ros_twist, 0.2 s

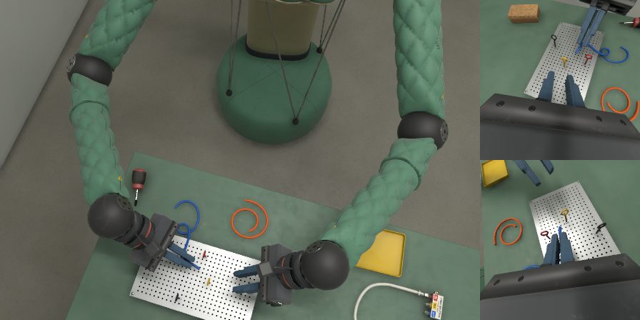R 918 -185 870, 26 69 -68, 93 -36 0, 4. L 953 -62 901, 17 -73 -66, -98 -3 -21, 22. Camera 1021 -62 1836, -34 -3 -94, -10 99 1

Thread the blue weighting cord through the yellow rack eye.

right_twist: {linear: {x: 0.084, y: 0.023, z: -0.003}, angular: {x: 0.08, y: 0.00, z: -0.03}}
right_gripper: {position: 0.000}
left_twist: {linear: {x: 0.034, y: -0.089, z: -0.106}, angular: {x: 0.19, y: -0.13, z: -0.23}}
left_gripper: {position: 0.022}
